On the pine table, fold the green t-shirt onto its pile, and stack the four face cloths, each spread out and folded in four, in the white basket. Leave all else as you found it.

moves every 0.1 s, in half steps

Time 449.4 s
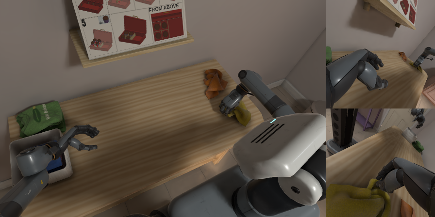C555 R615738420506600503414507449000t517540623i524557625m506556624r487551621e645666350 L455700345586550512514500401043t516483624i526423625m506423625r485423621e432628244

R493476495501502502500
R491472496
R489470497
R486468496498500501500
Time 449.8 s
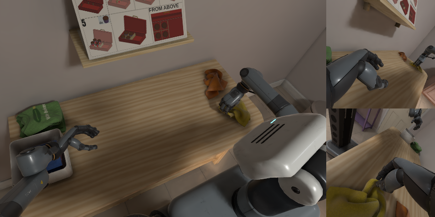C555 R613732419506600504414507450000t518540623i524557625m506556624r487551621e648665349 L455700345586550512514500401043t516483624i526423625m506423625r485423621e432628244

R485466494
R485464494498502501500
R485462494
R483462494499502503500
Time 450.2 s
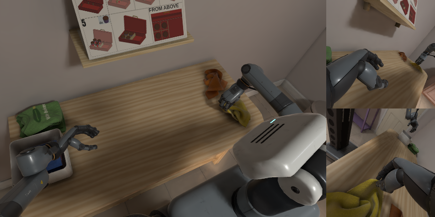C555 R609724418505600503413506451000t518540623i524557625m506556624r487551621e650663348 L455700345586550512514500401043t516483624i526423625m506423625r485423621e432628244

R482462492
R480460493498502501500
R480460493498502501500
R478460494
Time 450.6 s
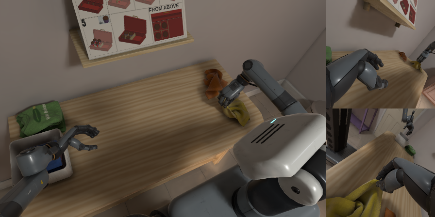C555 R605716416504600502413504452000t517540623i524557625m506556624r487551621e652661348 L455700345586550512514500401043t516483624i526423625m506423625r485423621e432628244

R476458490499502503500
R473456490
R473456488498502501500
R467454486
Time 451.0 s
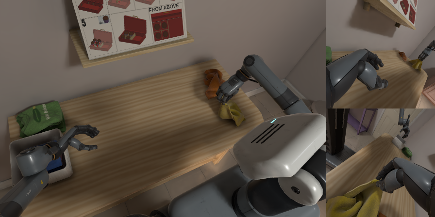C555 R599707414503600502412503453000t517540623i524557625m506556624r487551621e653659348 L455700345586550512514500401043t516483624i526423625m506423625r485423621e432628245

R462452485499502503500e503486505
R460450486499502503500
R456448483498502504500
R453448483
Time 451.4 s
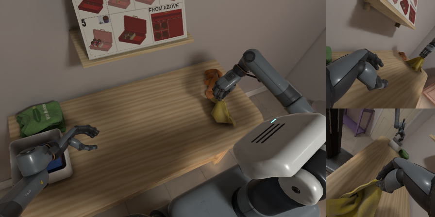C555 R590696411501600501411501454000t517540623i524557625m506556624r487551621e653657349 L455700345586550512514500401043t516483624i526423625m506423625r485423621e432628245

R452448481
R450448480499502503500
R449450478
R447452479498502504500
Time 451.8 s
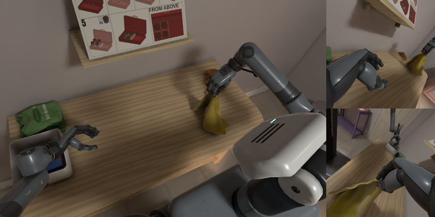C555 R579684407499600500411499455000t517540623i524557625m506556624r487551621e651655352 L455700345586550512514500401043t516483624i526423625m506423625r485423621e432628245

R447456479
R449458478
R449460478499502503500
R449464478
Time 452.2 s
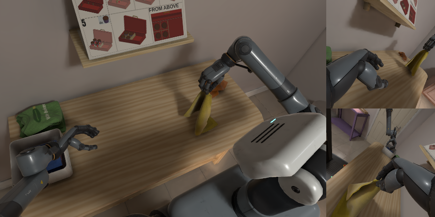C555 R568675402498600499410497456000t517540623i524557625m506556624r487551621e647654356 L455700345586550512514500401043t516483624i526423625m506423625r485423621e432628245

R448470477499502503500
R447472475
R444474474499502503500
R440474474499502503500
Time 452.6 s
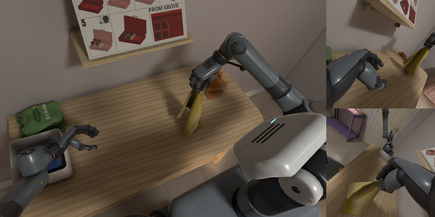C555 R556669397496600499410496457000t517540623i524557625m506556624r487551621e642654360 L455700345586550512514500401043t516483624i526423625m506423625r485423621e432628245

R436474472498502501500
R435474470499502503500
R434476468
R434476468499502503500
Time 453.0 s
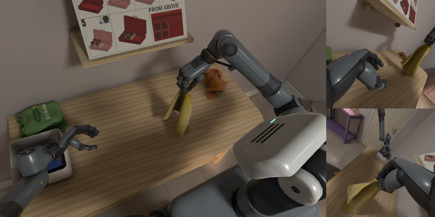C555 R542664391495600498409494458000t517540623i524557625m506556624r487551621e634654365 L455700345586550512514500401043t516483624i526423625m506423625r485423621e432628245

R432478469
R432480469499504503500
R435480470
R439480470
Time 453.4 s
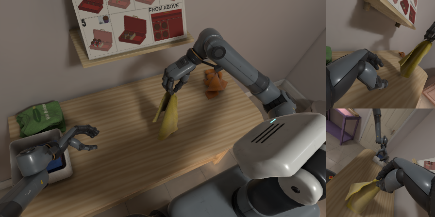C555 R527659384494600497409493460000t517540622i524557625m506556624r487551621e624653370 L455700345586550512514500401043t516483624i526423625m506423625r485423621e432628245

R443482472499502503500
R447484475
R452486476
R456488479
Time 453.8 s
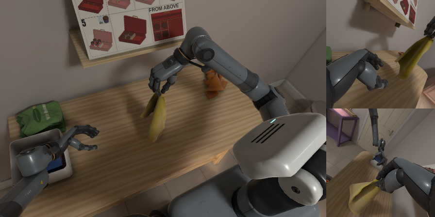C555 R515655379493600497408492461000t517540622i524557625m506556624r487551621e615652373 L455700345586550512514500401043t516483624i526423625m506423625r485423621e432628245

R462490482501502502500
R472490486
R483492491
hold
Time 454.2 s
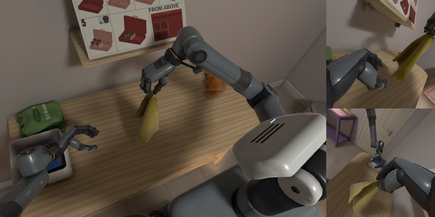C555 R508653376492600497408492462000t517540622i524557625m506556624r487551621e609651375 L455700345586550512514500401043t516483624i526423625m506423625r485423621e432628245

hold
hold
hold
R500500500
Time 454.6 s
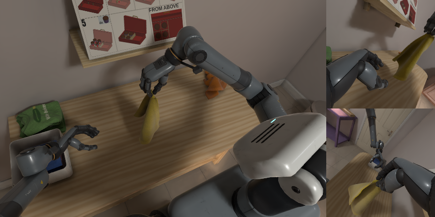C555 R508653376492600497408492462000t517540622i524557625m506556624r487551621e609651375 L455700345586550512514500401043t516483624i526423625m506423625r485423621e432628245

hold
hold
hold
hold
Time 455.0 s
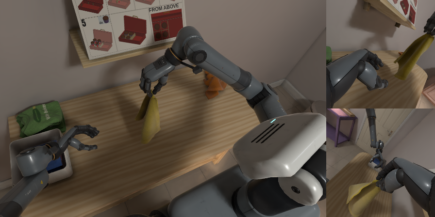C555 R508654376492600497408492462000t517540622i524557625m506556624r487551621e609651375 L455700345586550512514500401043t516483624i526423625m506423625r485423621e432628245

hold
hold
hold
hold
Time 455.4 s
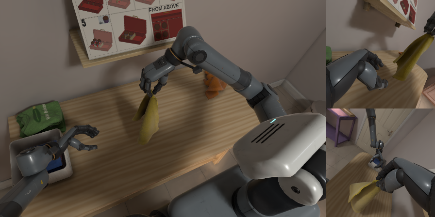C555 R508654376492600497408492462000t517540622i524557625m506556624r487551621e609651375 L455700345586550512514500401043t516483624i526423625m506423625r485423621e432628245

hold
hold
hold
R500500500500504500500 L500500500500498500500
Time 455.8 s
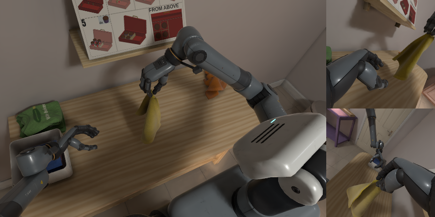C555 R508654376492600497408492462000t517540622i524557625m506556624r487551621e609651375 L455700345586550512514500401043t516483624i526423625m506423625r485423621e432628245

R500500500500510500500
R500500500500514500500 L502500499500496500500
R498498501500514500500e512496500 L502500499500494500500
R498498501500516500500 L502500499501494497500
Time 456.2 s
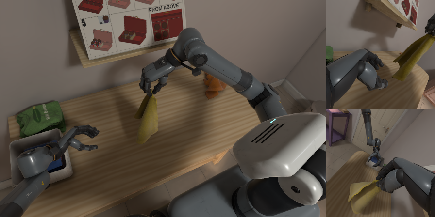C555 R508654376492600498405492470000t517540622i524557625m506556624r487551621e611651374 L455700345585550515517500401043t516483624i526423625m506423625r485423621e432628243

R498500501500518500500 L502500499501494497500
R498500501501518502500 L502502499499492498500
R498500501501520502500 L503500501500492500500
R498500501500522500500 L503500501502492499500
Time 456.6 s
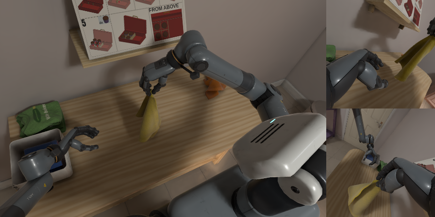C555 R507653376491600499402491484000t517540622i524557625m506556624r487551621e613651374 L456700346585549519522500402043t516483624i526423625m506423625r485423621e432628242

R497500499500522500500m500490495 L502500499501492497500m500501500r500501500
R498500501500522500500 L502502499499492498500
R498498501500524500500 L502500499500492500500t500499500i500501500
R497498502500526500500 L503500498502492499500
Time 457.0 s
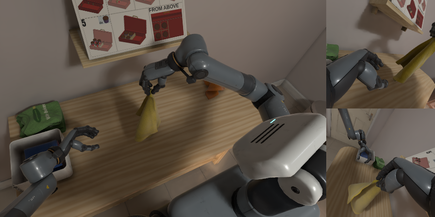C555 R507653377491600500400491501000t516540622i524557625m506556624r487551621e614651374 L456700346584548524528500404043t516483624i526423625m506424625r485423621e433628240

R497500502500526500500 L502502499501490497500
R497500502502528499500 L503500501501490497500
R498500501502528499500 L503500501500492500500r500501500
R498498501500528500500 L503500501500492500500
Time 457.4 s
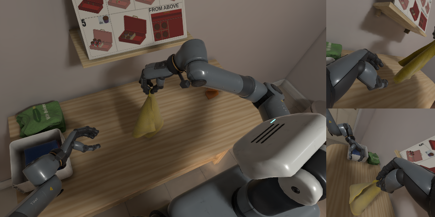C555 R506653377492600502403492521000t516540622i524557625m506556624r487551621e614650374 L456700346583547530534500406042t517482624i526424625m506424625r485424621e433628237

R497498502501528502500 L503502501502490499500
R497500502500530500500 L504500500502490499500
R497500502500532500500i498478490 L503502498499492498500t500499500i500501500m500501500
R497500502502532499500 L502502499499492498500
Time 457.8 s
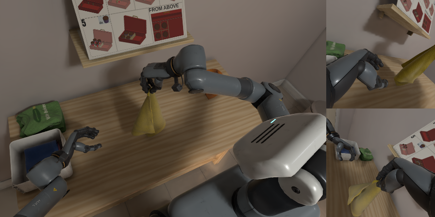C555 R506653378492600503410491542000t516540622i524556625m506557624r487551621e612650375 L457701346581546536541500409041t517482624i526424625m506424625r485424621e434628235

R497498502502530499500 L503500501502492499500
R497500502500532500500t506534482 L503502501502492499500
R497500502500532500500r500499500 L504500500500492500500r500501500
R497498502502532499500 L503500501500492500500
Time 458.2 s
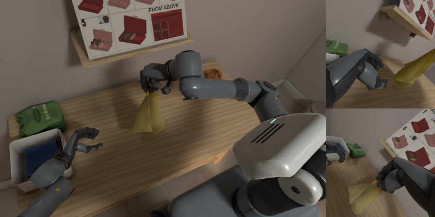C555 R505653378493600505422491563000t515540622i524556625m506557624r487551621e607649375 L457701346579546541546500411040t517482624i526425625m506425625r485424621e434629233

R497498502502532499500 L504500502502492499500
R497500502500534500500 L504502502502492499500
R496500500500534500500 L505502502500492500500
R495498503502534499500 L505502502500492500500
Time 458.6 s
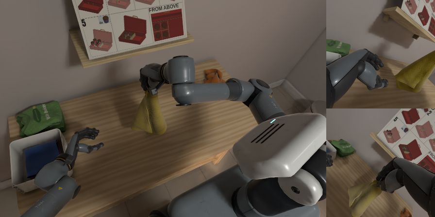C555 R504653379495600507440491580000t515540622i524556625m506557624r487550621e601648376 L458701347577545546551500414040t517482624i526425625m506425625r485425621e435630231

R495498503502534499500e472476507 L505502502500492500500t500499500i500501500m500501500
R497500502500532500500e480462509 L505502504500492500500
R498500504500534500500m500488495e482462508 L505502504499492498500
R497500502500534500500e476460507 L505502504500492500500
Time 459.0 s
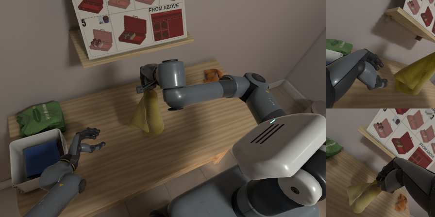C555 R503653379497600508463491592000t514540622i524555625m506558625r487550621e595642378 L459702348574544550556500417038t517481624i526426625m506426625r485425621e435633229

R497500502502532499500e475460505 L506502503500492500500
R497500502502532499500i498479490e474460503 L506502503500492500500
R497498502500532500500e470460501 L507502505500492500500
R498500504500532500500e475452500 L508502507502494499500
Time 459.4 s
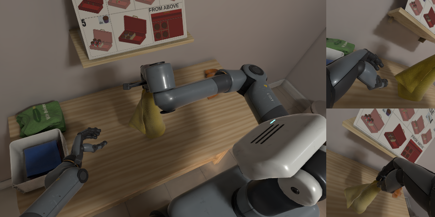C555 R502653379499600509486491599000t514540622i524555625m506558625r487550621e590633378 L461702349571544555561500421038t517481624i526426625m506426625r485425621e435633230

R498500504500532500500e479436500 L508502507500494500500e497500506
R498498504500532500500e480428497 L507502505500492500500e493492513
R497498502500532500500e477432492 L509502504500492500500e494488515
R498498504500530500500e475438489 L507502505500492500500
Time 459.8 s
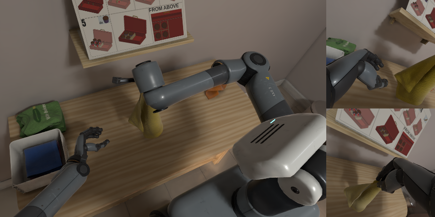C555 R501653380501600509510491599000t513540622i524555625m506558625r487550621e585619378 L462702350568544559565501424038t517481624i526426625m506426625r485425621e434631232

R498500504500530500500e477446488 L507504505499492498500r500501500
R498498504500528500500e476454486 L506502506500492500500t500499500i500501500m500501500
R497498502500528500500e475458484 L507502505500494500500
R497498502500528500500 L507502505500494500500
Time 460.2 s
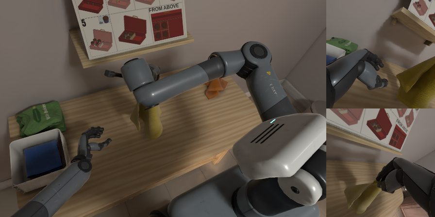C555 R501653381503600508532491594000t513540622i524554624m506558625r487550621e580608375 L464703352565543563569500428037t517480624i526426625m506426625r485426621e434631234

R497498502502528499500 L507502505500492500500
R498498501502526499500 L508502507500494500500
R498498501500524500500 L508502507500494500500
R498500501500524500500 L507502505500494500500
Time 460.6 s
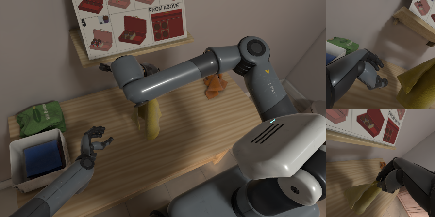C555 R500653381504600508550491586000t512540622i524554624m506558625r487550621e575603371 L465704353562543566573500432037t517480624i526427625m506427625r485426621e433632237

R498498504500522500500 L507502505502494499500
R498498504500522500500 L507502505502494499500
R498498501500520500500 L506502503500494500500
R498500501500520500500 L505500504500494500500
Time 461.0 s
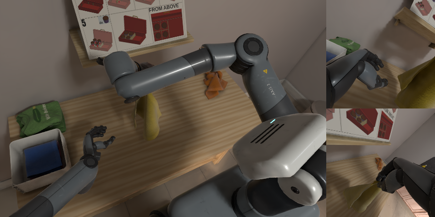C555 R500653382506600507563491577000t512540622i524554624m506558625r487550621e571599368 L466704354559543569576500435037t517480624i526427625m506427625r485426621e433633238

R498500501500518500500 L507502505500496500500
R498498501500516500500 L506502506500496500500
R498498501500516500500 L505500504500496500500
R498500501500514500500 L504500502500496500500
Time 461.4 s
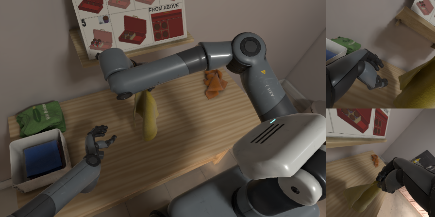C555 R499653382507600506573491568000t512540622i524554624m506558625r487550621e567596365 L467704355556543571578500438037t517480624i526427625m506427625r485426621e433634239

R498498501500512500500 L504500502
R500500500500510500500e488486486 L504502502500498500500
R501500502500510500500e490484487
L502500499500498500500
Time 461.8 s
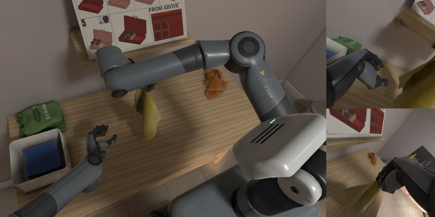C555 R499653382507600506578491562000t512540622i524554624m506558625r487550621e565594362 L468705356555543572579500439037t517480624i526427625m506427625r485426621e433635240

hold
hold
hold
hold
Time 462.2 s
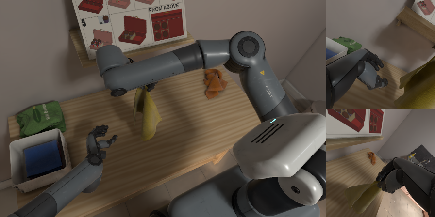C555 R499653382507600505579491561000t512540622i524554624m506558625r487550621e565593362 L468705356555543572580500439037t517480624i526427625m506427625r485426621e433635240

hold
hold
hold
hold
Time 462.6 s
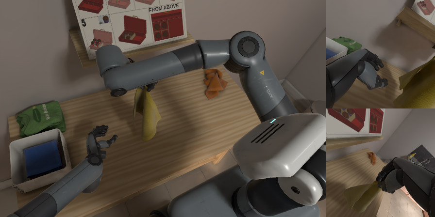C555 R499653382507600505579491561000t512540622i524554624m506558625r487550621e565593362 L468705356555543572580500439037t517480624i526427625m506427625r485426621e433635240

hold
hold
hold
hold
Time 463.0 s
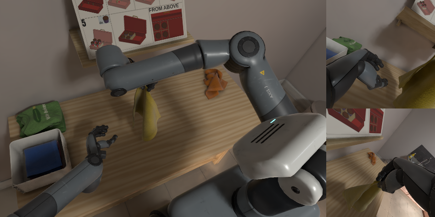C555 R499653382507600505579491561000t512540622i524554624m506558625r487550621e565593362 L468705356555543572580500439037t517480624i526427625m506427625r485426621e433635240

hold
hold
hold
hold
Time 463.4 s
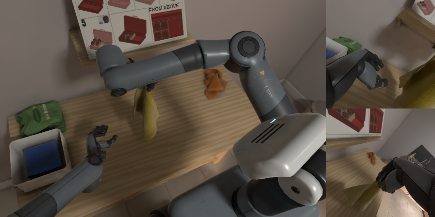C555 R499653382507600505579491561000t512540622i524554624m506558625r487550621e565593362 L468705356555543572580500439037t517480624i526427625m506427625r485426621e433635240

hold
hold
hold
L506502503500498500500
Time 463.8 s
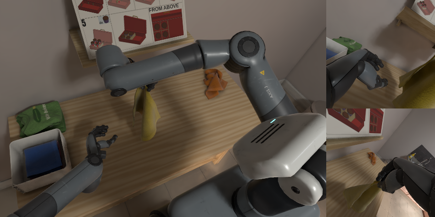C555 R499653382507600505579491561000t512540622i524554624m506558625r487550621e565593362 L468705356555543572580500439037t517480624i526427625m506427625r485426621e433635240

L513502507500496500500
L517504509500494500500
L520504511502492499500
L523504512502492499500
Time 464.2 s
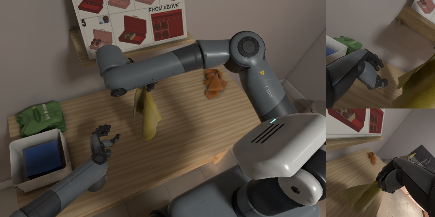C555 R499653382507600505579491561000t512540622i524554624m506558625r487550621e565593362 L471705358552542575582500443037t517480624i526427625m506427625r485426621e433638243

L524506514500492500500
L527506515500490500500
L527506515500490500500
L528506516499490498500
